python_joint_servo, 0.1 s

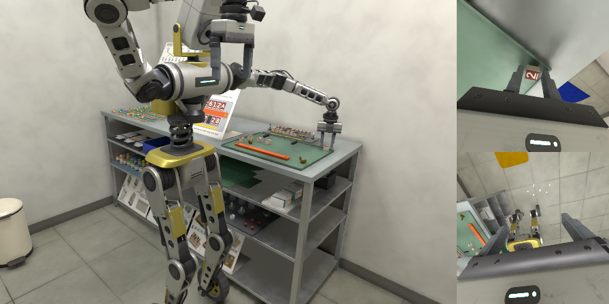R joints 148 39 -115 99 -45 98 -126, 365 -173 1267, 0 0 -100, 0 -100 0, 110. L joints 36 85 -56 69 -87 71 97, 338 617 884, 0 0 -100, 92 40 0, 37. Torso joints 464. Base. Camera 839 -754 1326, -60 73 -34, 76 64 2
right.servo_j([2.580, 0.673, -2.002, 1.732, -0.792, 1.718, -2.197])
right.gripper.move(0.110)
left.servo_j([0.635, 1.476, -0.974, 1.208, -1.524, 1.232, 1.685])
left.gripper.move(0.037)
torso.move(0.464)
base.move(0.000, 0.000, 0.000)

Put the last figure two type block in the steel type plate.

left.servo_j([0.633, 1.471, -0.975, 1.202, -1.524, 1.229, 1.682])
left.gripper.move(0.015)
